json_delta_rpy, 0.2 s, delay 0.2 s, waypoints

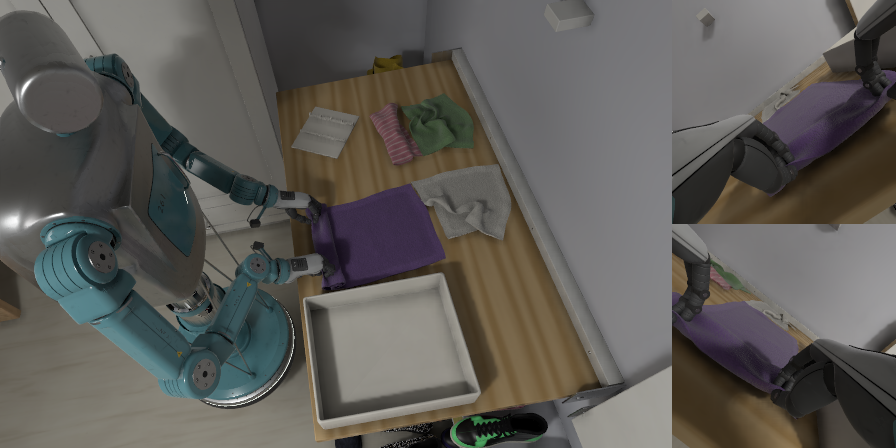R 414 -90 807, 28 12 -95, 96 -2 28, 3, tips 16 40 122, 21 57 124, 4 59 124. L 412 85 807, 28 -12 -95, -96 -1 -28, 4, tips 16 -40 122, 21 -57 124, 4 -59 124. Base. Camera 465 -670 1915, 1 55 -84, 98 -18 -11

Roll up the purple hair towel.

{"right": {"position": {"x": -6.3, "y": -0.9, "z": 6.0}, "rotation": {"roll": -0.1, "pitch": 6.5, "yaw": 0.5}, "grip": 0.00, "thumb": {"thumb_x": 0.2, "thumb_y": 6.7, "thumb_z": -2.3}, "index": {"index_x": -0.4, "index_y": -5.9, "index_z": -2.0}, "middle": {"middle_x": 0.2, "middle_y": -0.4, "middle_z": -0.3}}, "left": {"position": {"x": -6.3, "y": -0.9, "z": 6.0}, "rotation": {"roll": 0.0, "pitch": 6.4, "yaw": -0.9}, "grip": 0.00, "thumb": {"thumb_x": 0.2, "thumb_y": -5.8, "thumb_z": -2.2}, "index": {"index_x": -0.3, "index_y": 5.7, "index_z": -1.9}, "middle": {"middle_x": 0.0, "middle_y": 1.6, "middle_z": -1.0}}, "base": {"forward": 0.5, "left": -0.1, "turn_left": 0.0}}
